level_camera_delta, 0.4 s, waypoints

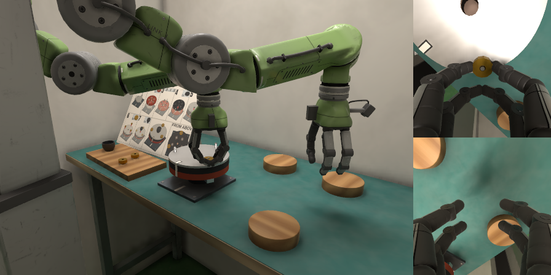R 268 266 628, 0 100 0, 3 0 -100, 49, tips 18 -33 147, 18 33 146, -18 33 147, -18 -32 147. L 2 298 734, 0 100 0, 99 0 15, 21, tips 20 18 147, 18 -18 147, -18 -4 142, -18 5 142. Base. Camera 406, -1 30 95, 100 2 0

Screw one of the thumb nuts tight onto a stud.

R499500500500500500501i500500500m500500500r500500500 L497500500501518500484t499470484i502540477m500526484r500474483 B500499500
